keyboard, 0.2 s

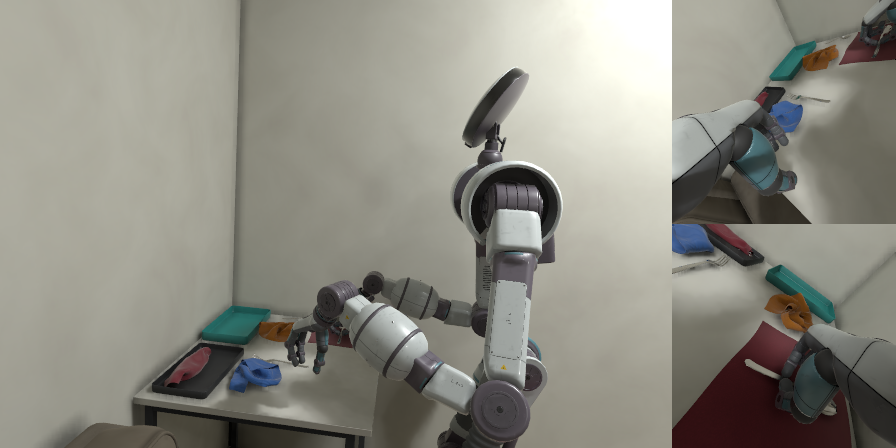R 60 698 1737, 0 100 0, -99 0 16, 0, tips 24 45 133, 27 68 136, 9 55 83. L -45 574 1214, 0 100 0, 73 0 -68, 48, tips 21 -24 153, 30 -92 154, 6 -93 154. Base. Camera 704, 1 14 99, 100 -6 0

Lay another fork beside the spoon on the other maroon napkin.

R> thumb 0 -3 0 index -1 4 0 middle 0 0 2
